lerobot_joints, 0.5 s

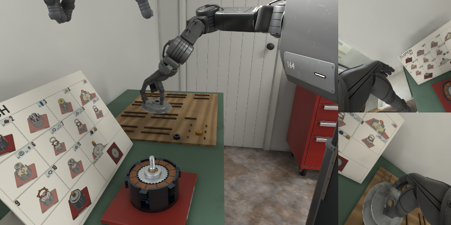R joints 97 55 -113 121 46 -79 103, 501 -240 139, 0 0 -100, 89 -46 0, 49, tips 13 9 105, 20 71 105, 5 71 105, -8 36 47, -18 36 42. L joints 145 48 -124 102 98 -67 49, 539 222 420, 0 0 -100, -100 0 0, 81, tips 13 10 103, 18 -89 104, 3 -90 105, -11 -90 102, -24 -88 86. Torso joints 791. Base. Camera 477 526 410, -4 -92 -38, -100 5 -3
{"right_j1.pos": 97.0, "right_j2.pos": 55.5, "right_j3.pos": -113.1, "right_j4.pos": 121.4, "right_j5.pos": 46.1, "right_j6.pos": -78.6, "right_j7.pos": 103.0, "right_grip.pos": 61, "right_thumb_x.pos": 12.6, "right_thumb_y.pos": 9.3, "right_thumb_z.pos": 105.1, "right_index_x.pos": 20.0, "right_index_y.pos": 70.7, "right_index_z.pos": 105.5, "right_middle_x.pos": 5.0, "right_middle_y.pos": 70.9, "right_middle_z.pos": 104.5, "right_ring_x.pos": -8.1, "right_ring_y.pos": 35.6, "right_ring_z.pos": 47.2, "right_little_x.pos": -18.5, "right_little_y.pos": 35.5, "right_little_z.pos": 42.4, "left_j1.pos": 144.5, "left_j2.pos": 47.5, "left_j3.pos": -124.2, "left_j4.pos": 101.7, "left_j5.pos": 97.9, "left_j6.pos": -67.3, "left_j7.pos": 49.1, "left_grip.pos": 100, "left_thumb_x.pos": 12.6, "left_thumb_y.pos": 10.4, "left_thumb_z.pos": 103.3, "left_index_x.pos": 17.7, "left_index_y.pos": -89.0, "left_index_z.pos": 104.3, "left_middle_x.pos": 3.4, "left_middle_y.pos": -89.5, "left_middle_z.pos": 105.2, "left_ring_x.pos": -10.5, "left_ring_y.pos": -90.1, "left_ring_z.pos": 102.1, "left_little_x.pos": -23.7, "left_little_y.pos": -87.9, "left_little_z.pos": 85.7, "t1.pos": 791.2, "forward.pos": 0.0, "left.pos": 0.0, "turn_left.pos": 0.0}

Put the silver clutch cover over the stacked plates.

{"right_j1.pos": 103.6, "right_j2.pos": 30.3, "right_j3.pos": -117.8, "right_j4.pos": 115.7, "right_j5.pos": 51.9, "right_j6.pos": -70.5, "right_j7.pos": 104.3, "right_grip.pos": 42, "right_thumb_x.pos": 15.0, "right_thumb_y.pos": 39.1, "right_thumb_z.pos": 98.2, "right_index_x.pos": 18.2, "right_index_y.pos": 55.0, "right_index_z.pos": 103.6, "right_middle_x.pos": 5.2, "right_middle_y.pos": 57.1, "right_middle_z.pos": 101.6, "right_ring_x.pos": -8.2, "right_ring_y.pos": 35.7, "right_ring_z.pos": 47.2, "right_little_x.pos": -18.2, "right_little_y.pos": 35.6, "right_little_z.pos": 42.4, "left_j1.pos": 144.6, "left_j2.pos": 47.6, "left_j3.pos": -124.3, "left_j4.pos": 101.9, "left_j5.pos": 97.9, "left_j6.pos": -67.2, "left_j7.pos": 49.1, "left_grip.pos": 100, "left_thumb_x.pos": 12.6, "left_thumb_y.pos": 10.4, "left_thumb_z.pos": 103.3, "left_index_x.pos": 17.7, "left_index_y.pos": -89.0, "left_index_z.pos": 104.3, "left_middle_x.pos": 3.4, "left_middle_y.pos": -89.5, "left_middle_z.pos": 105.2, "left_ring_x.pos": -10.5, "left_ring_y.pos": -90.1, "left_ring_z.pos": 102.1, "left_little_x.pos": -23.7, "left_little_y.pos": -87.9, "left_little_z.pos": 85.7, "t1.pos": 791.8, "forward.pos": 0.0, "left.pos": -0.1, "turn_left.pos": 0.0}
